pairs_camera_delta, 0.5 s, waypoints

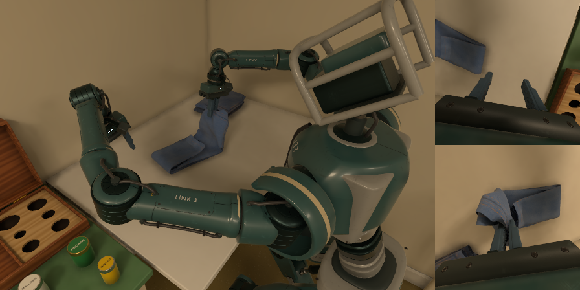R -22 -122 1042, -13 87 48, -72 25 -65, 7. L -290 23 819, 17 66 73, -66 62 -42, 60. Base. Camera 1465, 1 -80 -60

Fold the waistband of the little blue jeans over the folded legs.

R: position x=-40 y=+36 z=-19 rotation rx=+2.3 ry=+1.6 rz=-1.0 grip=-1 | L: position x=+0 y=+0 z=+0
